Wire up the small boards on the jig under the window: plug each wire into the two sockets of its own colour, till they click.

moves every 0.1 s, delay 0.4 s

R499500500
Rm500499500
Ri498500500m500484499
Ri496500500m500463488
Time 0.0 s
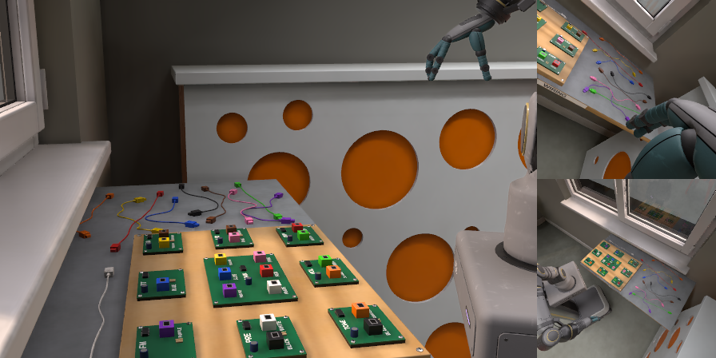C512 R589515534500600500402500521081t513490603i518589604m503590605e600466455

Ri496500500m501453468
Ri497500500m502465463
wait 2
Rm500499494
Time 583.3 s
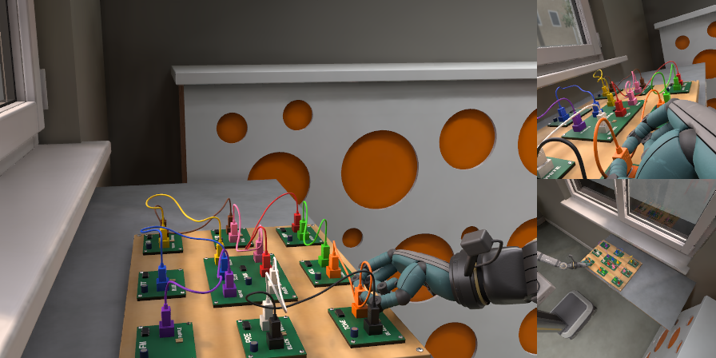C512 R527573414413547486476483596003t516528591i515549591m505538553e619519346

R498510501
R498511501
R498511501
hold
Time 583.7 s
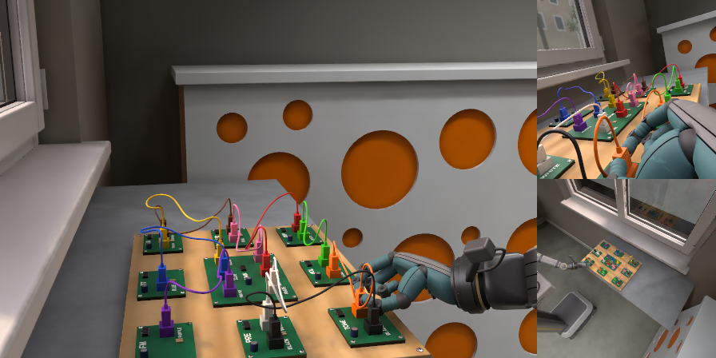C512 R527573414412546487476481595003t517528590i515549591m505538553e621522346

hold
hold
R498504500t499519489i504481487
R499499500500500500500t499515493i503486491m500500502
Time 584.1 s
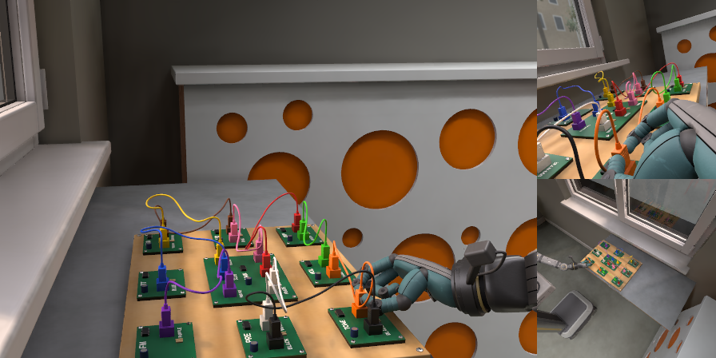C512 R527574415412546487476481595003t519528590i515549592m505538553e621522346

R499498500t497505498i501496497m500500505
Rt496497501i500504500m500498507
Rt495496501i499505500m500499507
R501499501t495496501i499505500
R504496501i499502500m500501503
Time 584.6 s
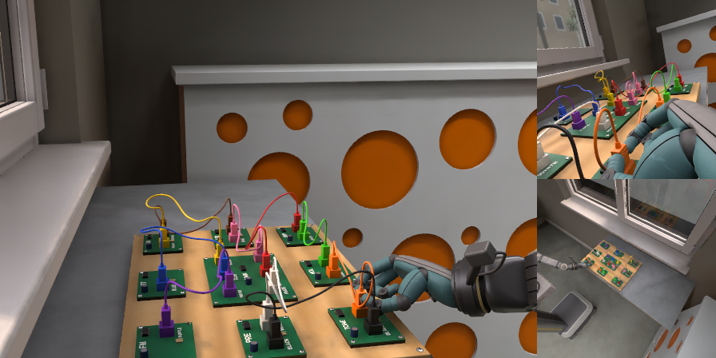C512 R527574415412546487476481595002t520528590i515549592m505538553e621522346

R508493502
R513488502t500499500i500499500
R518484503t501500500
R518483503
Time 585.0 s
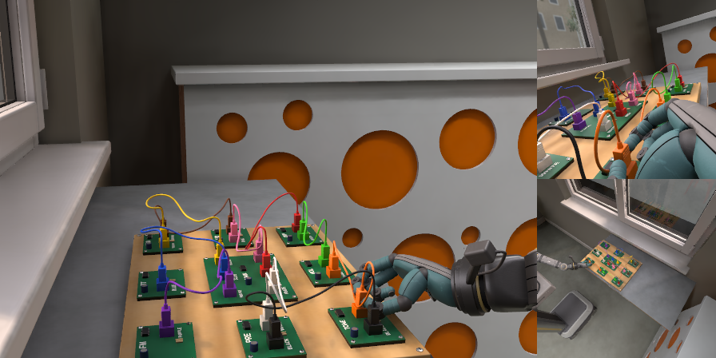C512 R527574415412546487476481595007t515526590i515554592m505536561e621522345

R517484503
R511489503
hold
hold
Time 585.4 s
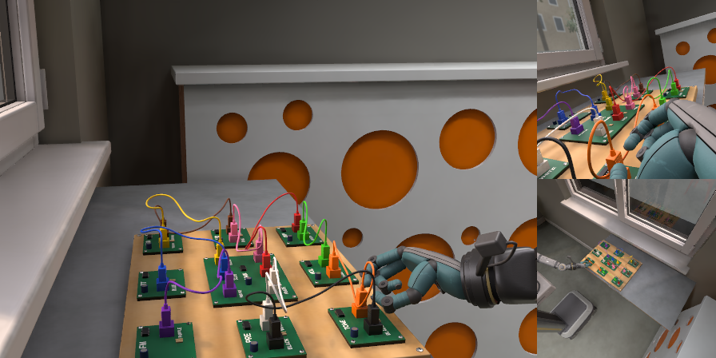C512 R530571415412546487476481595009t514524591i515554592m505537562e622519344

hold
hold
R500500503499502497500
R499501505499504493500
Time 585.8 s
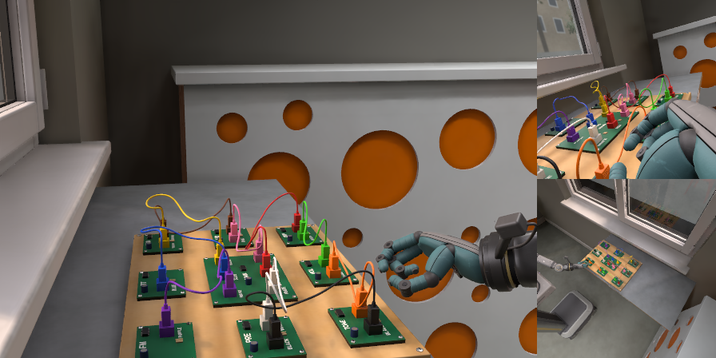C512 R534567416412546487476481595008t515525591i515554592m505537562e624515343

R499503509498506487500e484471504
R498505512497508482500e477460509
R498506515497509478500e472452514
R498506516497510476500
R498505517497511475500
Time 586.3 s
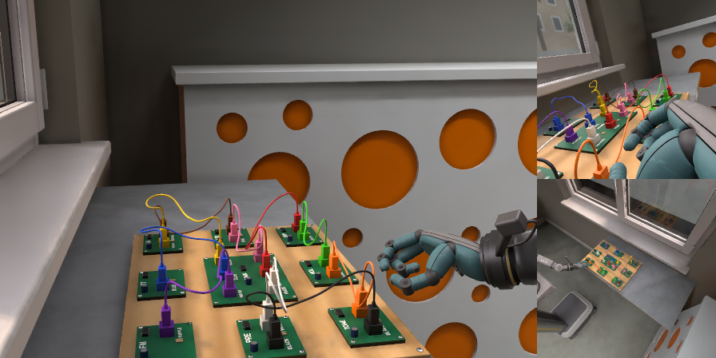C512 R535567416413548488477482596008t515525591i515554592m505537562e623513343

R498505517497511475500
R497505517496511475500
R497506517496511475500
R497506517496510475500
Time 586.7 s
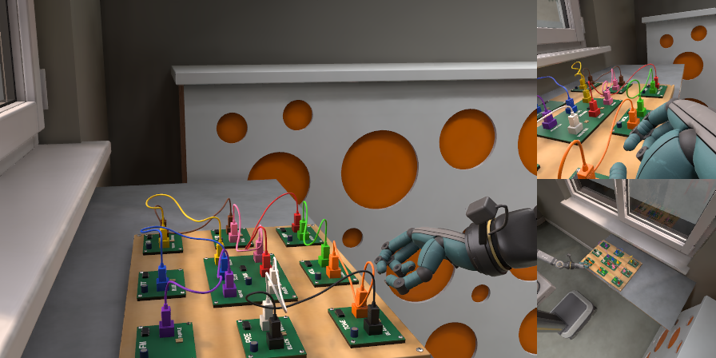C512 R534569420423564493482489598008t515525591i515554592m505537562e616501346

R496507516497510476500
R494509514497508480500
R491511511498507484500
R488513508
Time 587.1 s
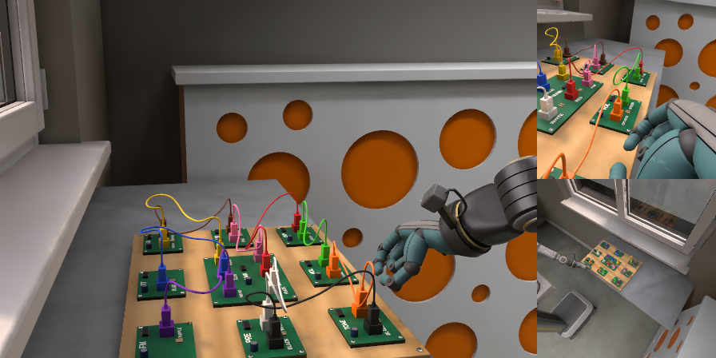C512 R534572425441581499492496600008t515525591i515554592m505537562e607487355

R486512504
R486510501
R485505499
R486503498
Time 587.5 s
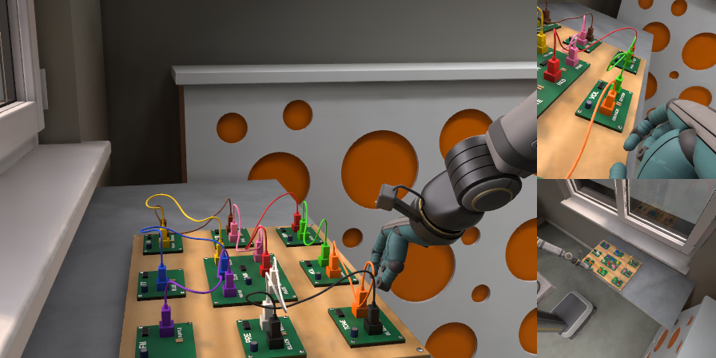C512 R534575429461592501501499600008t515525591i515554592m505537562e600482365

R486501498
R486500497
R486500497
R486500497
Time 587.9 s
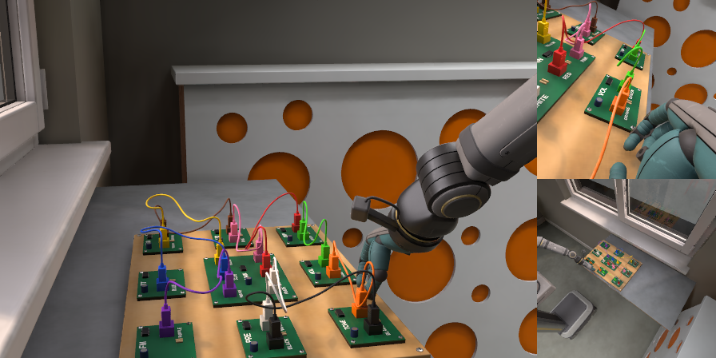C512 R530578430465594501503500600008t515525591i515554592m505537562e596485367

R486500498
R490500499
hold
hold
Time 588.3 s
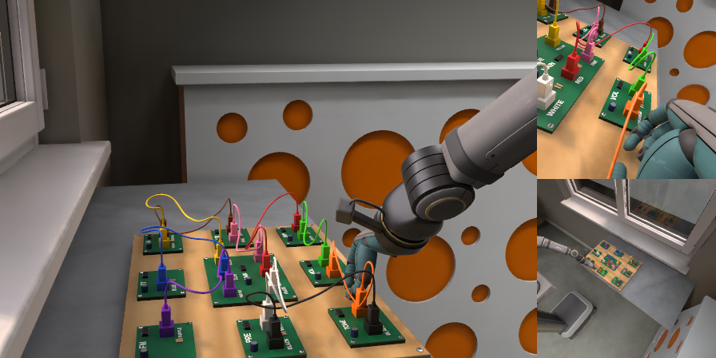C512 R525578429465594501503500600008t515525591i515554592m505537562e594486368

hold
R500499500500500499500
hold
hold
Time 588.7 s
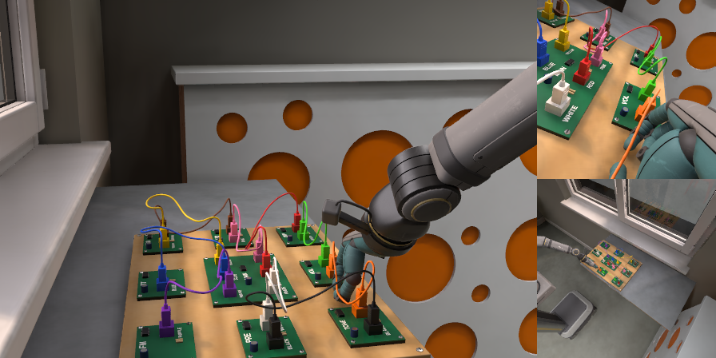C512 R522578428465594501503500600008t515525591i515554592m505537562e593488369

hold
R506498502
R514495503
R523491504500499502500
R527487503499498504500
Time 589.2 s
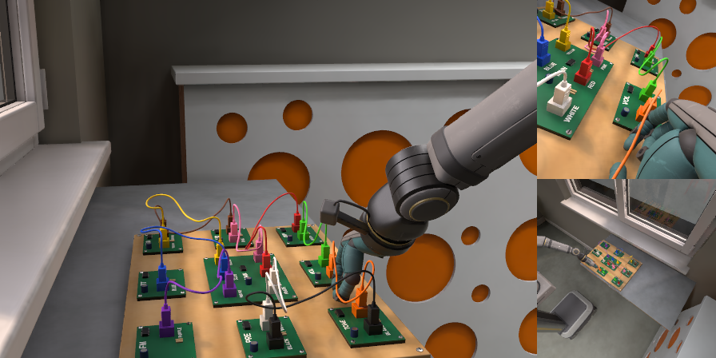C512 R522578428466594501503500600008t515525591i515554592m505537562e593488369

R524483498499496509500
R517479492499493514500
R509478486499491518500
R505478482498489520500
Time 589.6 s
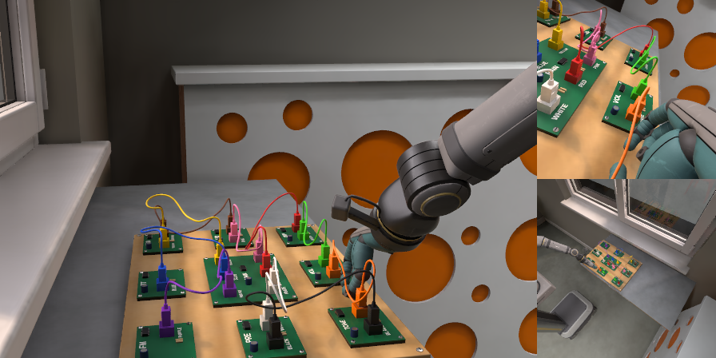C512 R526577429465594501502500600008t515525591i515554592m505537562e595486368

R503480478498489520500
R502483475498490519500
R502487474499491517500
R501491476499493514500
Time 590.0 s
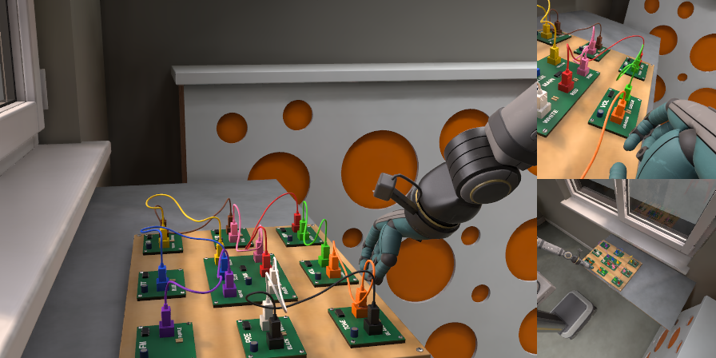C512 R531571427453588497495501600008t515525591i515554592m505537562e601480364

R501494484
R500497491e509507490
Re504505495
hold
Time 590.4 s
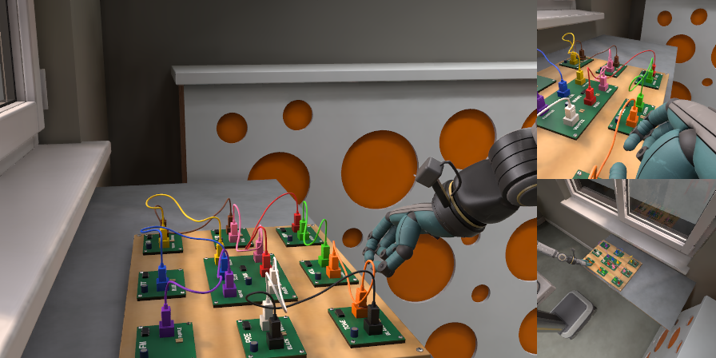C512 R531565419437577490485501599008t515525591i515554592m505537562e608479358

hold
hold
hold
R497504500
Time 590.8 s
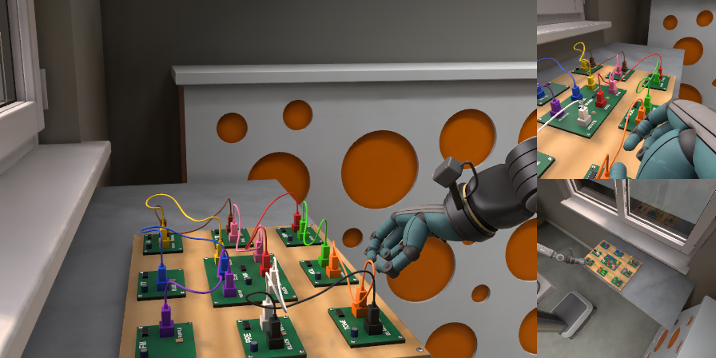C512 R531564415433573487482500598008t515525591i515554592m505537562e612481355

R495508499500500501500
R494512499
R494513498
R494512499
R494510499
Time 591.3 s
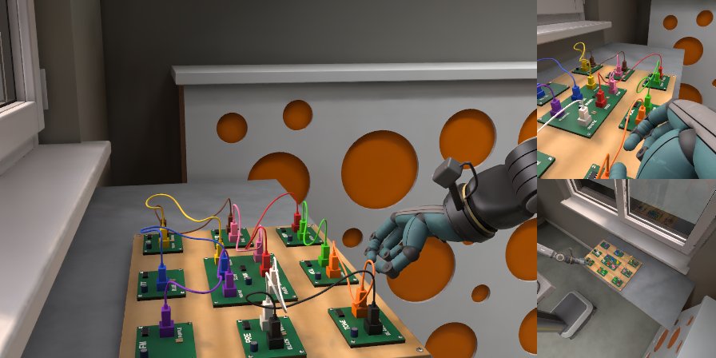C512 R531565415433573488482500598008t515525591i515554592m505537562e612481354

R494509500
R495508500
hold
hold
